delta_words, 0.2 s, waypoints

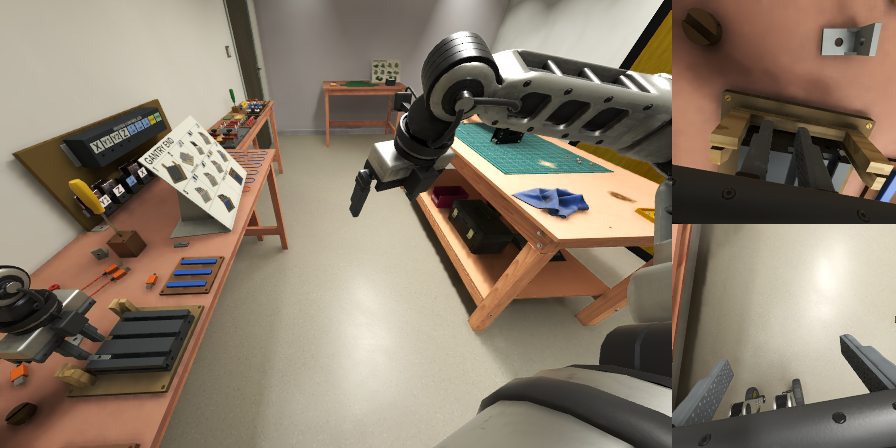R 88 227 334, -15 93 34, 91 0 40, 110. L -503 484 189, 0 100 1, -2 -1 100, 23. Base. Camera 538, 0 64 77, 100 0 0

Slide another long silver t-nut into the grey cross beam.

L right 8 tipaway 0 B500500500
